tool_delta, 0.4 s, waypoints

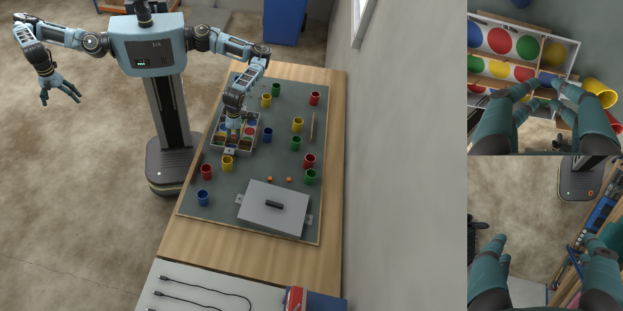R -706 903 980, 0 100 0, 99 0 13, 112, tips 19 -66 131, 19 66 131, -19 66 131, -19 -66 131. L 6 1038 900, 0 100 1, 0 1 -100, 16, tips 19 16 131, 19 -16 131, -19 -16 131, -19 16 131. Base. Camera 1135, 1 80 61, 100 -1 0

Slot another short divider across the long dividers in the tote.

R500500500500500500500 L448532496499500445501t500500500i500499500m500500500r500500500 B500500500
